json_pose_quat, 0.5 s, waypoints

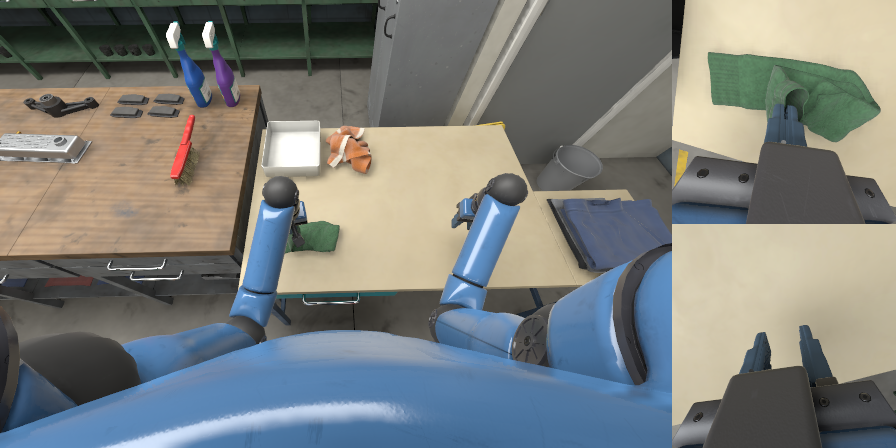R 454 -406 901, 17 -3 -99, -19 -98 0, 35. L 473 104 896, 13 4 -99, 17 -99 -2, 2. Base. Camera 95 -4 1596, 48 -3 -88, -6 -100 0
{"right": {"position": [0.454, -0.406, 0.901], "rotation": [0.007, 0.991, -0.097, 0.086], "gripper": 0.035}, "left": {"position": [0.473, 0.104, 0.896], "rotation": [0.014, -0.994, -0.083, -0.069], "gripper": 0.002}, "base": [0.000, 0.000, 0.000]}

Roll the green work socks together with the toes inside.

{"left": {"position": [0.464, 0.153, 0.886], "rotation": [-0.069, -0.989, -0.107, -0.072], "gripper": 0.000}}
